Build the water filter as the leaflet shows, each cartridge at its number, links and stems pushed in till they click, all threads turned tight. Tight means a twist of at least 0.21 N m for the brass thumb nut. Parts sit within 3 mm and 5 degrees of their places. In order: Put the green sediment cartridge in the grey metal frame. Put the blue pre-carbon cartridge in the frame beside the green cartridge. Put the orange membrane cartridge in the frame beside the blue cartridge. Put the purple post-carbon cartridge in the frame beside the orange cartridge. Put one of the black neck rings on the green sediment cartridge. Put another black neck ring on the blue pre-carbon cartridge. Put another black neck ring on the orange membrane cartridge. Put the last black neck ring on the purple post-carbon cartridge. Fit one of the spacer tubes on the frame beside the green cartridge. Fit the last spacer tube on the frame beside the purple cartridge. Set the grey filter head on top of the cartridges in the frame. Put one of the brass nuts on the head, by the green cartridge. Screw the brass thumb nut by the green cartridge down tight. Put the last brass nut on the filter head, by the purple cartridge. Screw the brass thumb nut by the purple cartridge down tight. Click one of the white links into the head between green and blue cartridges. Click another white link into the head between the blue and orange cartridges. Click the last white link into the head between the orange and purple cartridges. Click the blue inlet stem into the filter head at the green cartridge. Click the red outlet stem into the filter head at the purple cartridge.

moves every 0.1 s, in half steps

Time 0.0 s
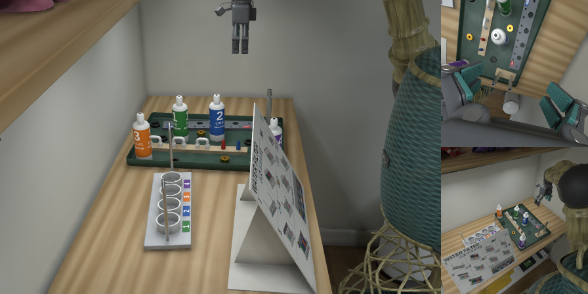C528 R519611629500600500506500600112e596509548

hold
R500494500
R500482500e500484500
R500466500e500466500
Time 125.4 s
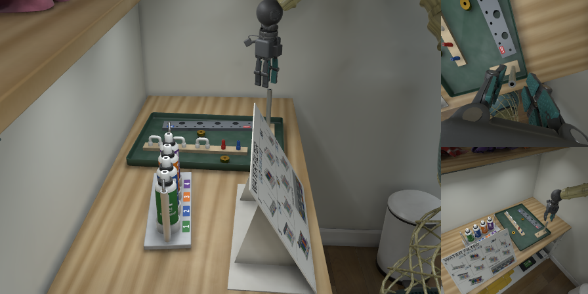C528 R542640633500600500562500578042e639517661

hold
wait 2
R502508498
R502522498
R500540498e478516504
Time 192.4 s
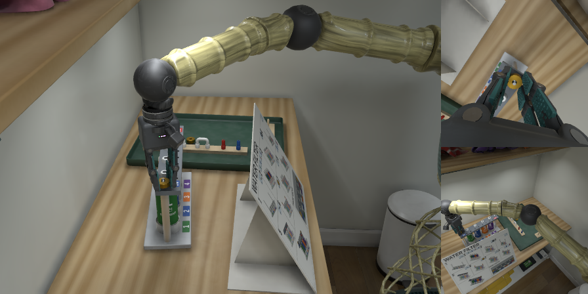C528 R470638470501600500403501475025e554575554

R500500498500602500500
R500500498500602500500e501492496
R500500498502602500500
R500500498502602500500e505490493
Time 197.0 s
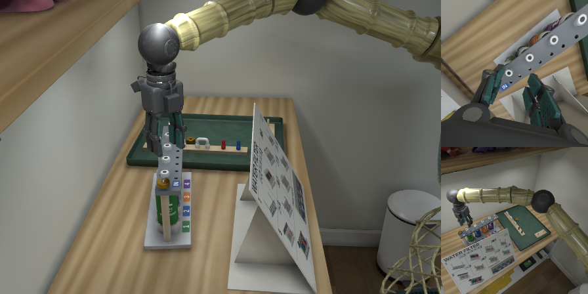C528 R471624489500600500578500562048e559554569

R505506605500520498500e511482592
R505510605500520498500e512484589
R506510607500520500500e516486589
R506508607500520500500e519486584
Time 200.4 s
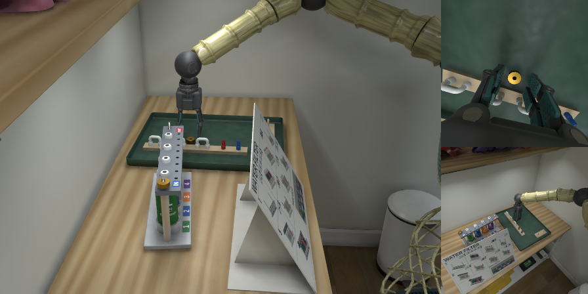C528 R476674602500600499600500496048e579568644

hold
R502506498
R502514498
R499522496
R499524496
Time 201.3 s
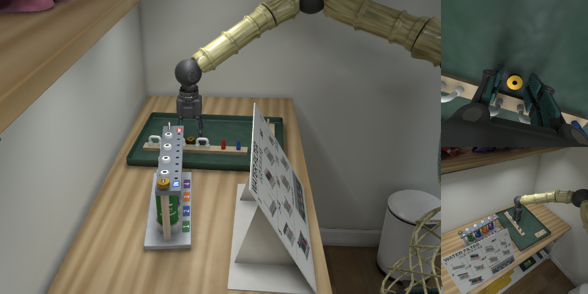C528 R476680602500600499600500496048e577571643

hold
R500498500500500500460
R500498500500500500460
R502500500500500500460
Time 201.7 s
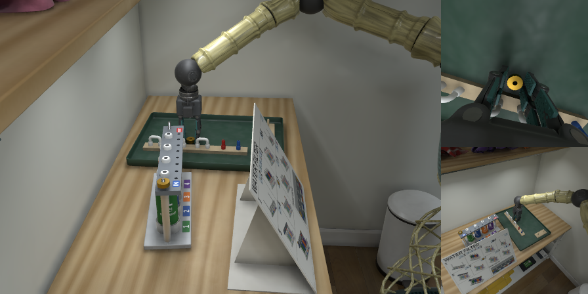C528 R476681602500600499600500496025e577571643

R502500498500500500475
hold
hold
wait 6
R500488498
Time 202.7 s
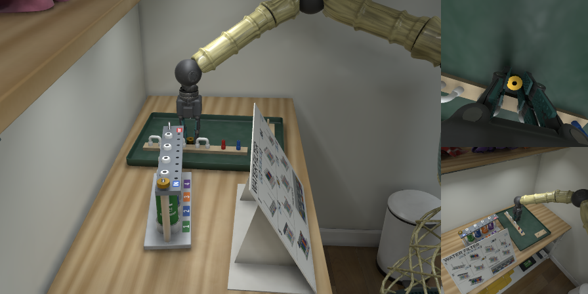C528 R476680602500600499600500496025e577571643

R499472496e507490505
R498446490e509478502
R496426478500498500500e507470496
R490412461502490500500e501464484
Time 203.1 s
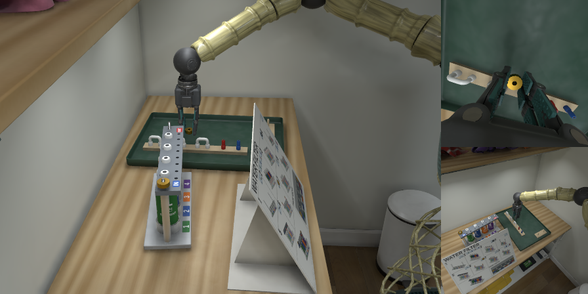C528 R476670599500600499600500496025e578566643

R489416445502484500500e492464471
R483418430500482500500e486464460
R482426422500480498500e480476455
R479430419500478500500
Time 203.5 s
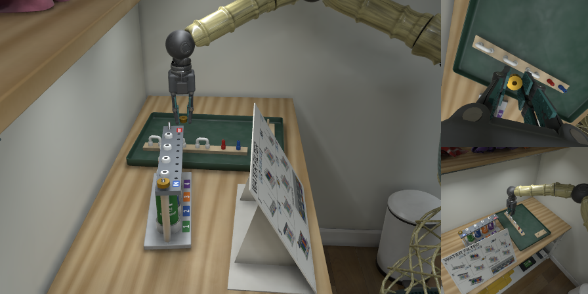C528 R472653586500600499600500510025e576559636

R479432419500478500500
R479430417500478500500
R481432416500478500500e478484445
R481434418500478500500e478486443
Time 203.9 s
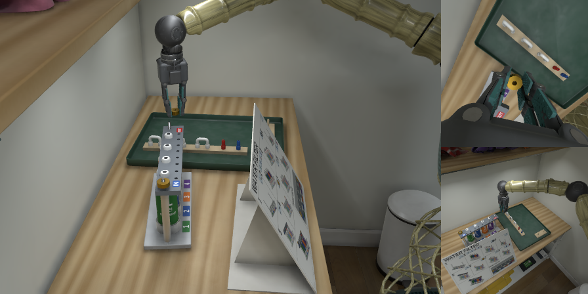C528 R467637566501600500596500528025e571554624

R479436421500480500500e479486439
R480442424500484500500e482486441
R484454432500488500500e482490444
R490484451e486500460
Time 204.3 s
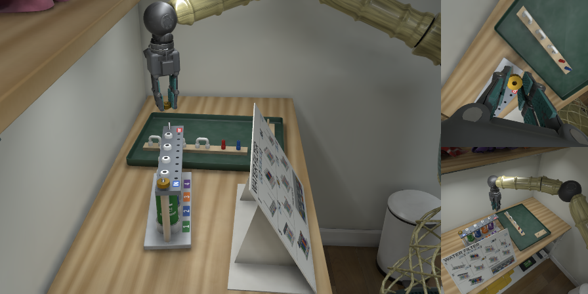C528 R463626551501600500592499539025e567552611

R494512469e489510478
R495524487
R499522496
R502512500
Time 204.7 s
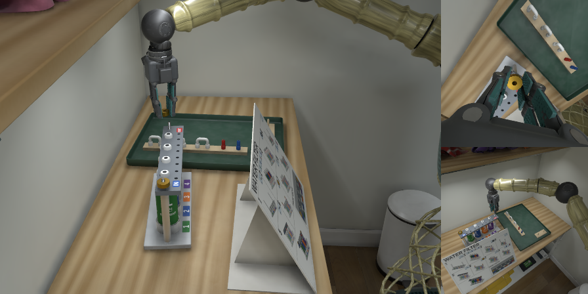C528 R463631548501600500592499538025e565554608

R502504500
R500502500
hold
hold
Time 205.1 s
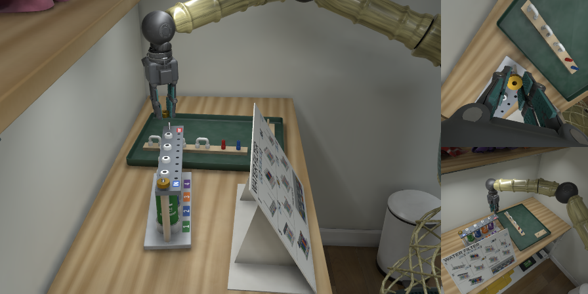C528 R463631548501600500592499538025e565554608

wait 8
R502498498
R505498493
R508500490
R508500490
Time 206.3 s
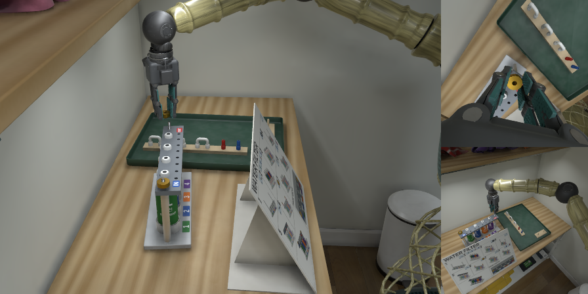C528 R463631547501600500592499538025e565553608

R509500492
R509500492
R508500490
R508500490
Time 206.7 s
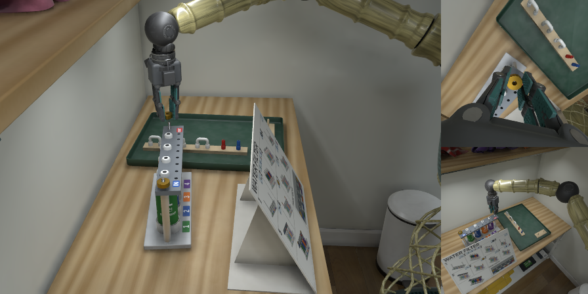C528 R465631546501600500592499538025e566552608

R509502492
R505506495
R502510498
R500510500
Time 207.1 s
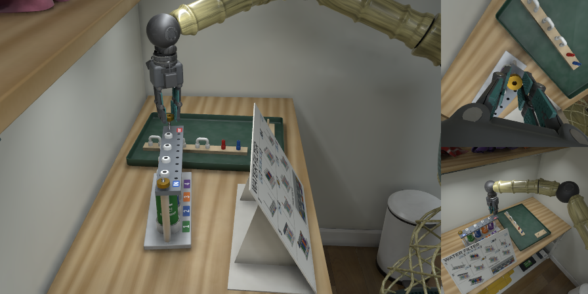C528 R466633544501600500592499538025e566552608

R500506500
R500502500
R500502500
R502504500
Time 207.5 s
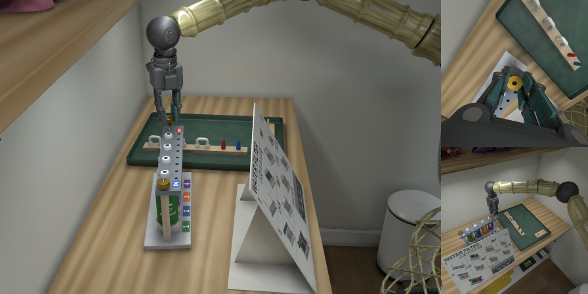C528 R466634545501600499592499538025e565553608

R502506500e498504502
R500506500502500502500e496508503
R500508500e496508503
R500510498e498506500
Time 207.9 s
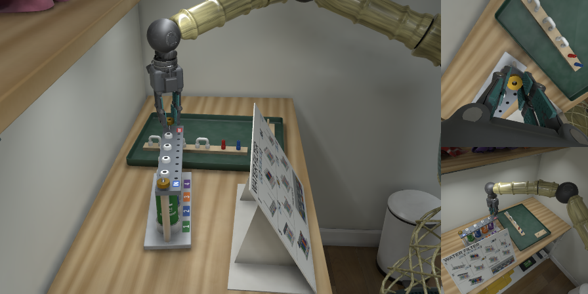C528 R466636545500600501592499538025e565554608

R500510498e500504500
R502510498
R502510500
hold
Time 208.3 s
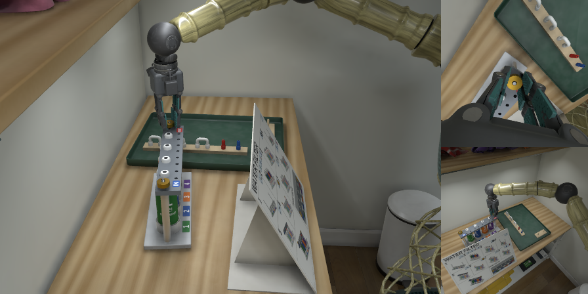C528 R466637545500600501592500538025e565555608

hold
R500504500500526500500
R500504500500552500500
R500502500500572500500e502486489
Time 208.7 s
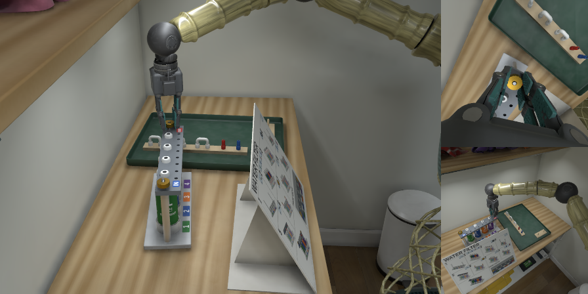C528 R466637545500600501596499527025e565553607

R500500500500582500500
R500500500500578500500e504484489
R500500500500560500511
R500500500500508500500
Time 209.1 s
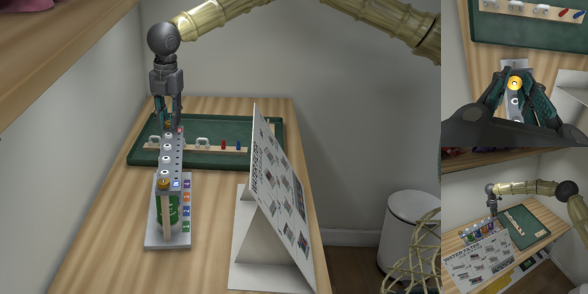C528 R466637545501600500595499468025e566550604

R500500500500454500500e498512509
R500500500500418500500
R500500498500402500500e496526519
R502498498500396500500
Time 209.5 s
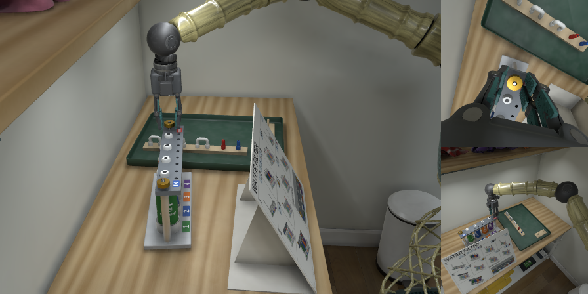C528 R466637544501600500598499518036e565554607

R502500500500394500500e495524517
R500498500500396500500
R500498500500396500500e497524515
R500496500500396500500
